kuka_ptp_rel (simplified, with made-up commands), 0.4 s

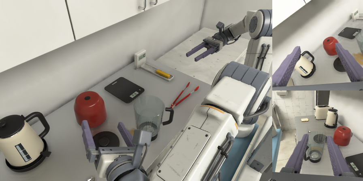R joints 54 8 118 56 110 47, 547 -231 376, 28 93 -22, 95 -31 -6, 42. L joints 90 -14 123 68 108 39, 494 327 460, 88 -42 -23, -48 -78 -41, 80. Torso joints 750. Camera 238 493 832, 50 -56 -66, -75 -66 -1

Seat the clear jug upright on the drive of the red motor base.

R: PTP_REL {A1 -7.66, A2 6.55, A3 -0.54, A4 -9.40, A5 -4.01, A6 -11.21}
